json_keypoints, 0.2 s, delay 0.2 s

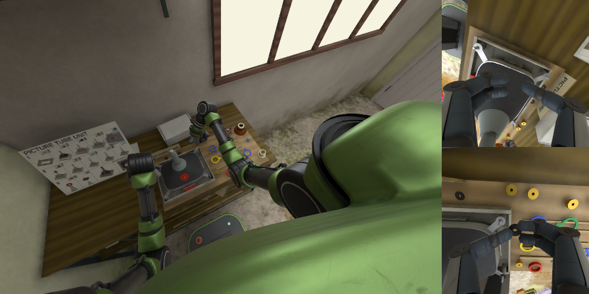R 589 -130 904, 1 0 -100, 15 -99 0, 8, tips 0 -13 129, 12 12 131, -12 12 131. L 480 146 952, 0 0 -100, 94 33 0, 19, tips 0 18 130, 12 -18 131, -12 -17 130. Base. Camera 95 -30 1640, 47 -23 -85, -43 -90 0
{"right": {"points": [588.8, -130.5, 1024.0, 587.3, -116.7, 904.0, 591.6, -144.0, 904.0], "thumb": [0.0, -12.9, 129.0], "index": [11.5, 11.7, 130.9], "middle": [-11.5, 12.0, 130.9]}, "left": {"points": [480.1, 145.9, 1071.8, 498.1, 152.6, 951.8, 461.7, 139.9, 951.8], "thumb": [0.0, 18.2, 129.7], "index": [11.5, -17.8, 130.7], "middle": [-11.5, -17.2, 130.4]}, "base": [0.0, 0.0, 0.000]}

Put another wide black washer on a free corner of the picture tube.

{"right": {"points": [579.1, -97.8, 1029.4, 576.8, -87.6, 909.4, 580.6, -107.3, 909.4], "thumb": [0.0, -10.8, 127.6], "index": [11.5, 9.7, 130.3], "middle": [-11.5, 10.2, 130.4]}, "left": {"points": [480.2, 146.2, 1071.7, 498.3, 152.8, 951.7, 461.7, 140.1, 951.7], "thumb": [0.0, 18.4, 129.8], "index": [11.5, -17.9, 130.6], "middle": [-11.5, -17.4, 130.5]}, "base": [0.0, 0.2, 0.000]}
